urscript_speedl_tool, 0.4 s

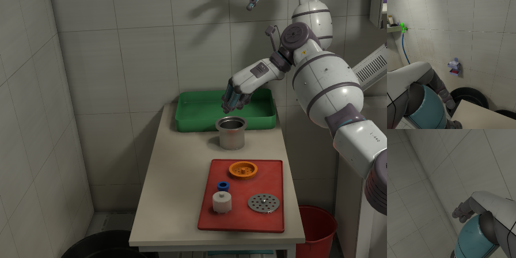R 140 412 1830, -83 42 -37, -51 -28 82, 119, tips 21 -14 152, 30 130 154, 6 130 155. L 69 574 1232, -36 88 32, 76 8 65, 16, tips 21 -30 154, 24 -77 155, 8 -54 93. Camera 947, -3 46 89, 100 7 0

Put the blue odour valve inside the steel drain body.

speedl(in_tool([0.000, 0.000, 0.000, 0.00, 0.00, 0.00]), a=5) # right
rq_move(0) # right
set_thumb([0.000, 0.000, 0.000]) # right
set_index([0.000, 0.000, 0.000]) # right
set_middle([0.000, 0.000, 0.000]) # right
speedl(in_tool([0.000, 0.054, 0.212, -0.05, -0.49, 0.33]), a=5) # left
rq_move(244) # left
set_thumb([0.000, -0.007, 0.000]) # left
set_index([0.000, 0.004, 0.000]) # left
set_middle([0.000, 0.000, -0.003]) # left
